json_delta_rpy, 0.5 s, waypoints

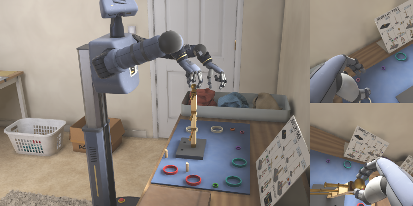R 436 -2 372, 1 0 -100, 92 -40 1, 24, tips 14 27 124, 24 65 125, 6 66 126, -10 42 56, -22 42 51. L 530 187 310, -3 -30 -95, -100 9 0, 38, tips 15 -21 125, 24 -73 126, 6 -73 125, -10 -40 66, -22 -39 60. Base. Camera 655 -1616 892, -24 91 -35, 97 24 -4

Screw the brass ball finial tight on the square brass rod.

{"right": {"position": {"x": -1.1, "y": -1.4, "z": 0.3}, "rotation": {"roll": -0.1, "pitch": 0.2, "yaw": -0.4}, "grip": 0.37, "thumb": {"thumb_x": 1.0, "thumb_y": -5.6, "thumb_z": 0.1}, "index": {"index_x": 0.2, "index_y": 6.1, "index_z": 0.0}, "middle": {"middle_x": 0.0, "middle_y": 6.1, "middle_z": 0.2}, "ring": {"ring_x": 1.0, "ring_y": -2.0, "ring_z": 3.0}, "little": {"little_x": 0.0, "little_y": -1.0, "little_z": 1.0}}, "left": {"position": {"x": -0.3, "y": -1.3, "z": 0.8}, "rotation": {"roll": 0.0, "pitch": -0.1, "yaw": 0.0}, "thumb": {"thumb_x": 0.1, "thumb_y": 0.5, "thumb_z": 0.0}, "index": {"index_x": 0.0, "index_y": -0.6, "index_z": -0.1}, "middle": {"middle_x": 0.0, "middle_y": -0.1, "middle_z": 0.0}, "ring": {"ring_x": 0.0, "ring_y": 0.0, "ring_z": -0.1}, "little": {"little_x": 0.2, "little_y": 0.0, "little_z": 0.0}}}
